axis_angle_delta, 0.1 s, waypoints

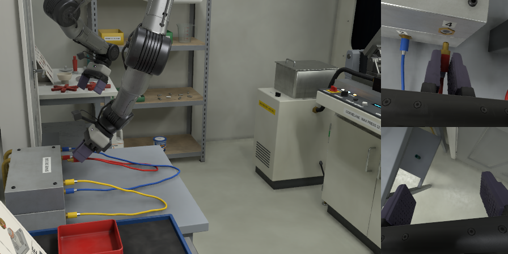R 245 -277 195, 50 32 -81, 54 -84 1, 94. L 336 252 117, 71 -2 -71, -3 -100 0, 14. Base. Camera 424 1609 666, -30 -90 -32, -95 30 3

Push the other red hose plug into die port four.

right position: -0.1 0.0 0.0; rotation: -0.50 0.86 0.04 0.5
left position: 0.4 0.0 -0.2; rotation: 0.14 0.35 0.93 0.2; gripper: 0.0
base: 0.0 0.0 0.0
